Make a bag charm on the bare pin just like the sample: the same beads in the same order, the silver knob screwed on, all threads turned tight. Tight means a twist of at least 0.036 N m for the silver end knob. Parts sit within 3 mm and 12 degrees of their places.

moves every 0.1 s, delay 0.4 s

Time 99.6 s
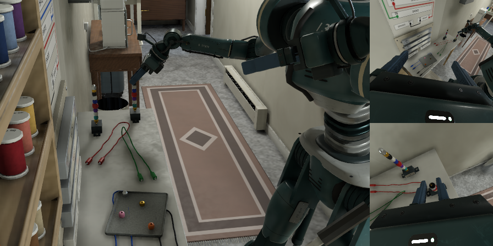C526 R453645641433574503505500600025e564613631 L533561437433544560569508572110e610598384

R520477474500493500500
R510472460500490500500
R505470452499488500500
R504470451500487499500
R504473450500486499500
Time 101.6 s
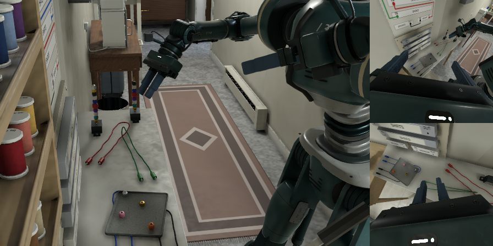C526 R470625556450575456433499574025e548593637 L533561437433544560569508572110e610598384

R505533456499488501500
R505536458499489501500
R505538460500489500500
R504539462500490500500
R504537465500491500500
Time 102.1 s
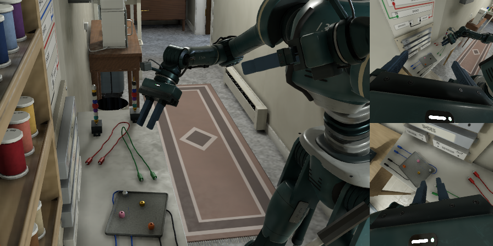C526 R472640532462574445418500557025e537611623 L533561437433544560569508572110e610598385

R504534469500492500500
R503526476500493500500
R502517485500496500500
R500508493499498501500
R500503497
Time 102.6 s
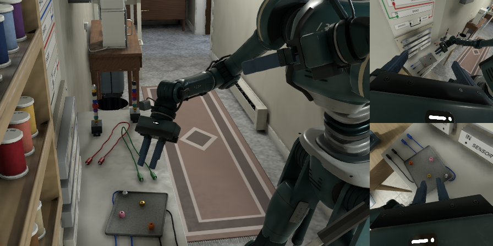C526 R474660512473574439409500541025e533625607 L533561437433544560569508572110e610598385

R500501500500500500500
R500500500
hold
R499502498
R497505494
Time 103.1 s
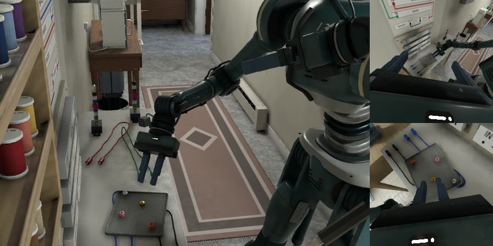C526 R475666506476574437406499535025e533628601 L533561437433544560569508572110e610598385

R494509488
R491514484
R492517486
R496517492
R499516497
R500514499
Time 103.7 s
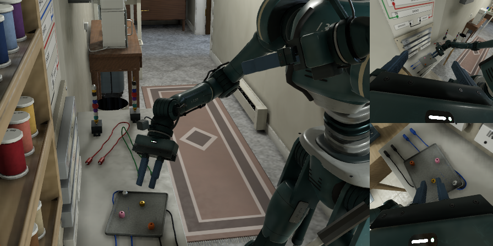C526 R474668503476574437407500536025e532629598 L533561437433544560569508572110e610598385

R500510500
hold
hold
R500500500500500500495
R500500500
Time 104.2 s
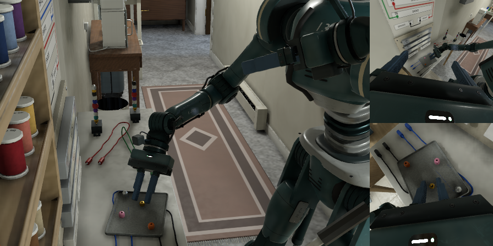C526 R471677499476574437406500535025e531632593 L533561437433544560569508572110e610598385

R500500500500500500495
hold
R500500500500500500495
hold
hold
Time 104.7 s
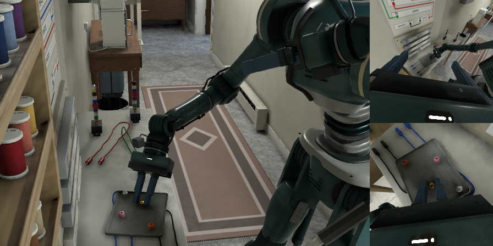C526 R471678499476574437406500535020e531632592 L533561437433544560569508572110e610598385

hold
R500494500500500500496
R500487501500500500505
R499477507500502500500
R498471516500504500500
R497470531500508500500
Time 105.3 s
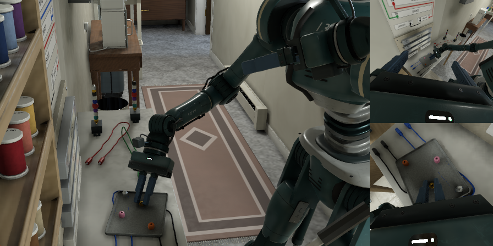C526 R471678499476574437406500535014e531632592 L533561437433544560569508572110e610598385

R495472543500511499500
R495474549500512499500
R495474549500512500500
R495476549500512500500
R494477550500513500500
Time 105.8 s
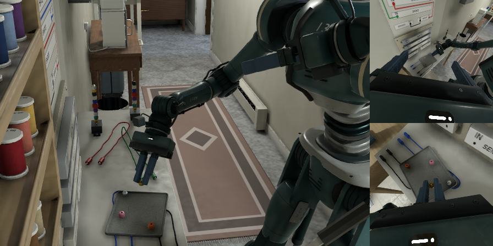C526 R471666506472574439409500541014e532629599 L533561437433544560569508572110e610598385

R494479552500513500500
R494481553500513500500
R494483554500513499500e518466531
R494485554500514499500
R495487554500515500500
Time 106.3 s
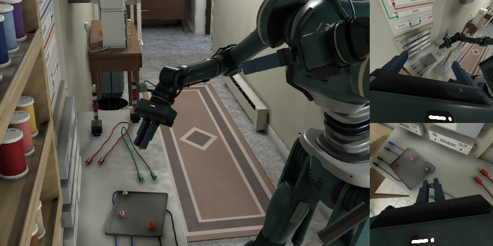C526 R468653532459574447421500561014e539618619 L533561437433543560569508572110e610598385

R495488554500515500500e523467521
R494489554501515500500e527485513
R493490556501515500500
R493491558501514500500
R494492558500514500500
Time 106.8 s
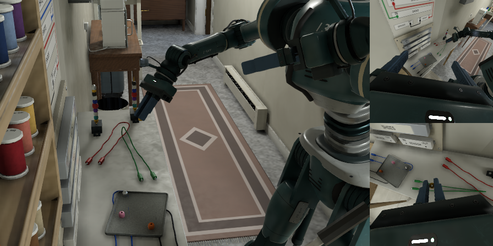C526 R465643563446574459440500580014e549599635 L533561437433543560569508572110e610598384

R494494559500515500500
R495495559501515500500e520508498
R495496559501515500500e515505498
R495497558501515500500e511504498
R495497559500516500500
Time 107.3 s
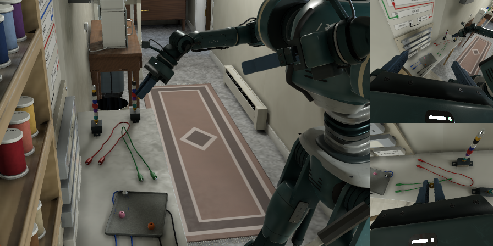C526 R463638592438574474462501593014e564598638 L533561437433544560569508572110e610598384

R495497558500516500500
R496498553500514500500
R496498545501512500500
R497499532501508500500
R498499519500505500500
